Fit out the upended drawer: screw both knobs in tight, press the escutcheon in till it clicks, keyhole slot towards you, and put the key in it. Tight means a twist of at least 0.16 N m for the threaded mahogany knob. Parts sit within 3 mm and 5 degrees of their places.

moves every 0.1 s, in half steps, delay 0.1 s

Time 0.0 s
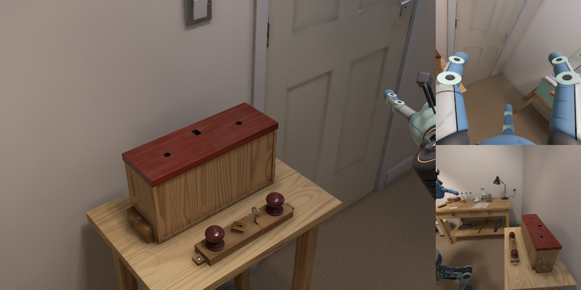C535 R596617445529513595595503470142t500418647i571541647m429541647e653567402

hold
B504502498
B513505493
B526510486
B539515480
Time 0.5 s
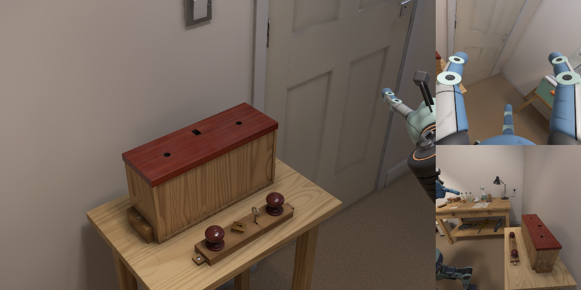C535 R592617448531513594595503468142t500418647i571541647m429541647e647567403

B549519475
B554521472
B556521471
B555520472
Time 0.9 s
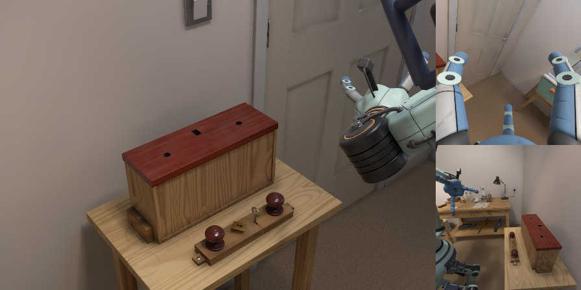C535 R573617460539513591592503461142t500418647i571541647m429541647e625567411

B550519474
B543517478
B533513483
B520507490
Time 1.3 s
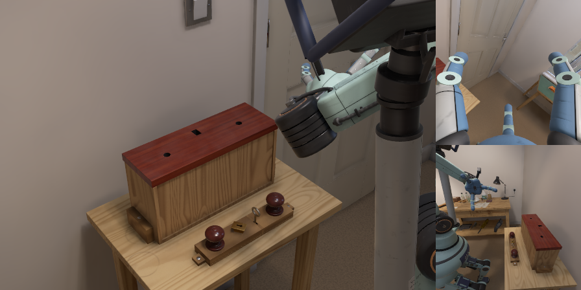C535 R557617473545513588589502454142t500418647i571541647m429541647e608567420

hold
hold
hold
hold
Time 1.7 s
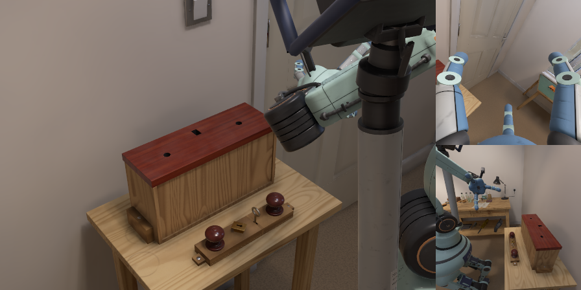C535 R558617473546513588589503454142t500418647i571541647m429541647e606567421

hold
hold
hold
R495522502491500504500t500507500i494497500m506497500
